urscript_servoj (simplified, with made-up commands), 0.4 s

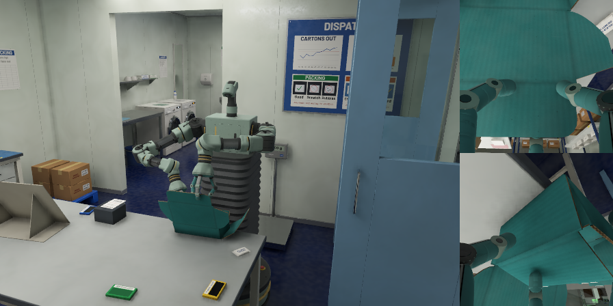R joints 60 47 -80 120 -147 64 133, 488 -100 885, 38 47 -80, -35 87 34, 97, tips 0 -36 147, 81 47 141, -34 19 147. L joints 95 16 -91 76 -137 99 156, 657 73 1043, 38 4 -92, -54 82 -19, 56, tips 0 35 146, 31 -18 147, -31 -18 147. Torso joints 399. Base. Camera 1930 635 1619, -91 -31 -26, -32 95 1
right: servoj([1.0427, 0.8189, -1.3954, 2.0921, -2.5608, 1.1240, 2.3145])
right: rq_move(82)
right: set_thumb([0.000, -0.036, 0.147])
right: set_index([0.081, 0.047, 0.141])
right: set_middle([-0.034, 0.019, 0.147])
left: servoj([1.6577, 0.2854, -1.5839, 1.3347, -2.3855, 1.7323, 2.7276])
left: rq_move(155)
left: set_thumb([0.000, 0.035, 0.146])
left: set_index([0.031, -0.018, 0.147])
left: set_middle([-0.031, -0.018, 0.147])
set_torso([0.399])
set_base([0.000, 0.000, 0.0000])

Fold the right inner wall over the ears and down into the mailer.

right: servoj([1.0446, 0.8159, -1.3981, 2.0886, -2.5596, 1.1278, 2.3122])
right: rq_move(85)
right: set_index([0.082, 0.047, 0.141])
right: set_middle([-0.031, 0.018, 0.147])
left: servoj([1.6944, 0.3587, -1.5838, 1.6102, -2.4301, 1.8158, 2.8836])
left: set_thumb([0.000, 0.036, 0.146])
left: set_middle([-0.032, -0.018, 0.147])
